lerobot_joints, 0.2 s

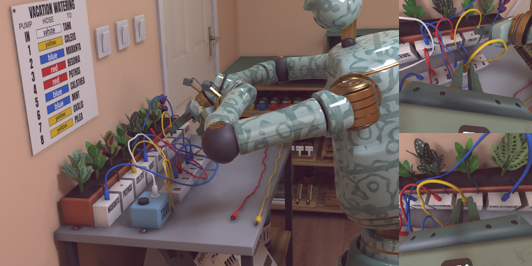R joints 94 42 -85 104 55 -69 -98, 684 -155 107, 77 16 -61, 21 -98 1, 12. L joints 92 26 -81 121 62 -86 -92, 548 -25 141, 65 -44 -62, -56 -83 1, 12. Torso joints 195. Base. Camera 106 1557 632, 26 -92 -29, -96 -26 -6
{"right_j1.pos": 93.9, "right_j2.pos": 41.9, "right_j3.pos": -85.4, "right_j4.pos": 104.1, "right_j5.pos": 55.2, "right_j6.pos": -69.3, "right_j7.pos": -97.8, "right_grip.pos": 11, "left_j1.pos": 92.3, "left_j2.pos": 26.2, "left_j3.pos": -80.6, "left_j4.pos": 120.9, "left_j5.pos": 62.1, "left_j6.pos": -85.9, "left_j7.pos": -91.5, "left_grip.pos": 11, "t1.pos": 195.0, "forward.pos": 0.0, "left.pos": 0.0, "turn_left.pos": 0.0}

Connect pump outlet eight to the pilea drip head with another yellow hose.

{"right_j1.pos": 93.2, "right_j2.pos": 39.9, "right_j3.pos": -85.5, "right_j4.pos": 98.7, "right_j5.pos": 54.0, "right_j6.pos": -65.5, "right_j7.pos": -100.9, "right_grip.pos": 0, "left_j1.pos": 92.3, "left_j2.pos": 26.2, "left_j3.pos": -80.6, "left_j4.pos": 121.0, "left_j5.pos": 62.1, "left_j6.pos": -85.9, "left_j7.pos": -91.6, "left_grip.pos": 0, "t1.pos": 195.0, "forward.pos": 0.0, "left.pos": 0.0, "turn_left.pos": 0.0}
